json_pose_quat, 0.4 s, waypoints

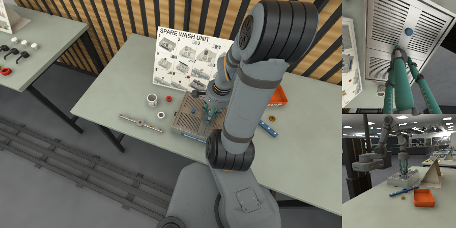R 411 155 913, 0 0 -100, -51 -86 0, 46. Base. Camera 1 192 1579, 46 17 -87, 35 -94 0
{"arm": {"position": [0.411, 0.155, 0.913], "rotation": [0.000, -0.965, 0.262, 0.001], "gripper": 0.046}, "base": [0.000, 0.000, 0.000]}

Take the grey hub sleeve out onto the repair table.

{"arm": {"position": [0.412, 0.155, 0.957], "rotation": [0.001, -0.965, 0.261, -0.001], "gripper": 0.037}, "base": [0.000, 0.000, 0.001]}
